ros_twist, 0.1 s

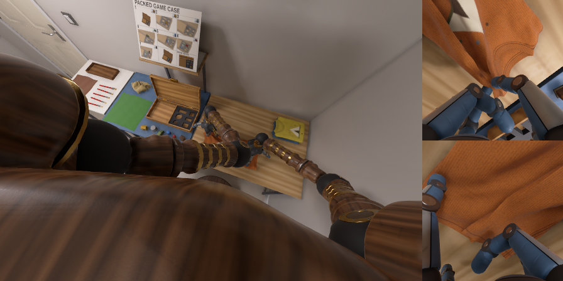R 505 -185 19, 1 0 -100, 100 -2 1, 190, tips 0 -116 177, -26 0 114, 1 93 180, -145 0 158. L 538 177 83, -5 0 -100, -100 2 5, 2, tips 0 9 177, -26 0 114, 1 -13 179, -140 0 160. Base. Head 18 69. Camera 90 15 1127, 34 12 -93, 31 -95 0

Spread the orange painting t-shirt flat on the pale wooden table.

right_twist: {linear: {x: 0.000, y: 0.000, z: 0.000}, angular: {x: 0.00, y: 0.00, z: 0.00}}
right_gripper: {position: 0.194}
right_thumb: {thumb_x: 0.000, thumb_y: 0.000, thumb_z: 0.000}
right_index: {index_x: 0.000, index_y: 0.000, index_z: 0.000}
right_middle: {middle_x: 0.007, middle_y: 0.015, middle_z: 0.000}
right_ring: {ring_x: 0.000, ring_y: 0.000, ring_z: 0.000}
left_twist: {linear: {x: 0.000, y: 0.000, z: 0.000}, angular: {x: 0.00, y: 0.00, z: 0.00}}
left_gripper: {position: 0.000}
left_thumb: {thumb_x: 0.000, thumb_y: 0.000, thumb_z: 0.000}
left_index: {index_x: 0.000, index_y: 0.000, index_z: 0.000}
left_middle: {middle_x: 0.000, middle_y: 0.000, middle_z: 0.000}
left_ring: {ring_x: 0.000, ring_y: 0.000, ring_z: 0.000}
cmd_vel: {linear: {x: 0.000, y: 0.000}, angular: {z: 0.00}}
head: {pan: 0.00, tilt: 0.00}
